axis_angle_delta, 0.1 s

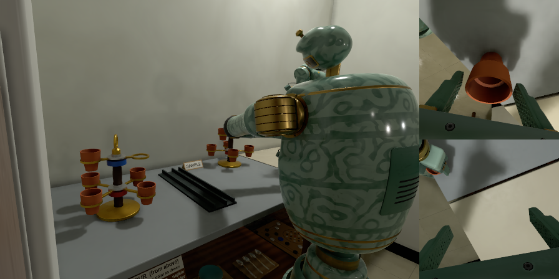R 453 -298 317, 1 0 -100, 100 0 1, 110. L 297 -189 54, -20 -29 -94, 82 -58 0, 72. Base. Camera -361 701 408, 85 -49 -20, -49 -87 4

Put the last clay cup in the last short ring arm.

right position: 0.0 0.0 0.0
left position: 0.0 0.0 0.1; gripper: 4.9
base: 0.0 0.0 0.0
